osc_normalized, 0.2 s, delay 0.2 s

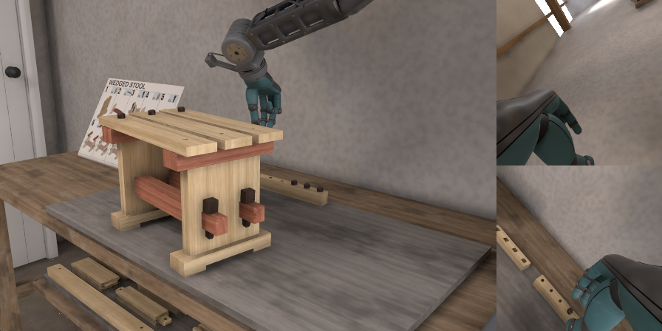R 233 -210 211, -3 -6 -100, 86 -51 0, 29, tips 15 25 124, 24 69 125, 6 68 126, -10 40 66. L 391 -264 987, 69 -72 0, 64 61 -47, 22, tips 16 -21 124, 15 -72 125, 7 -43 74, -10 -40 66. Base. Camera -875 -135 422, 96 -4 -27, -4 -100 0

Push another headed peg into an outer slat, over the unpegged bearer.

[0.082, -0.176, -0.161, -0.010, -0.001, -0.127, 0.39, 0.000, 0.000, 0.000, 0.000, 0.000, 0.000, 0.000, 0.000, 0.000, 0.000, 0.000, 0.000, 0.000, 0.000, 0.000, 0.000, 0.000, 0.000, 0.55, 0.000, 0.000, 0.000, 0.000, 0.000, 0.000, 0.000, 0.000, 0.000, 0.000, 0.000, 0.000, 0.000, 0.000, 0.000]
